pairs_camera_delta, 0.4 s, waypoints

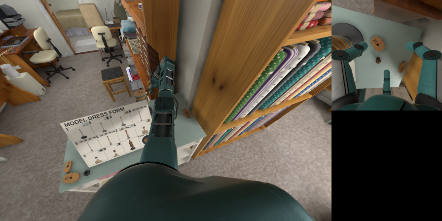R -39 -134 798, 9 45 89, 99 -9 -5, 99, tips 0 -58 153, 50 29 152, -50 29 152. Base. Head -24 52. Camera 1492, 0 -61 -79

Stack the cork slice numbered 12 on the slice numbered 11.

position x=+0 y=+59 z=+78 rotation rx=+0.0 ry=+0.1 rz=+0.1 grip=+1 thumb thumb_x=+0 thumb_y=+0 thumb_z=+0 index index_x=+0 index_y=+0 index_z=+0 middle middle_x=+0 middle_y=+0 middle_z=+0 | base forward=+0 left=+0 turn_left=+0.0
